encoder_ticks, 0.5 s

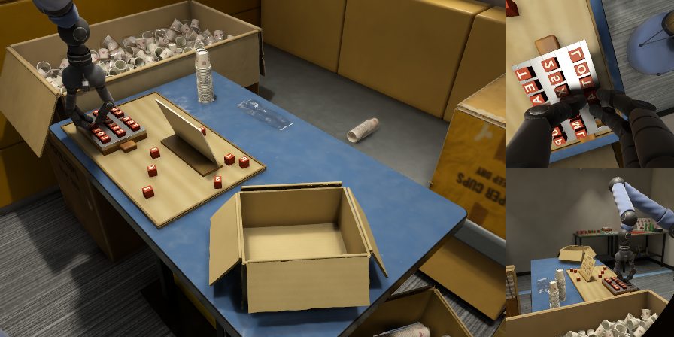R joints -22 129 7 126 -53 21 24, 556 -482 823, -3 4 -100, -47 88 5, 9, tips 0 -17 176, 15 20 178, -15 10 176. Torso joints 484. Base. Camera -432 -1117 1492, 77 13 -62, 16 -99 0
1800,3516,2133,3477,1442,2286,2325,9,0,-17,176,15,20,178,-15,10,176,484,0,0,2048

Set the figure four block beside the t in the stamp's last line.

1797,3515,2133,3478,1444,2283,2326,0,0,-14,176,15,16,177,-15,10,176,484,0,0,2048
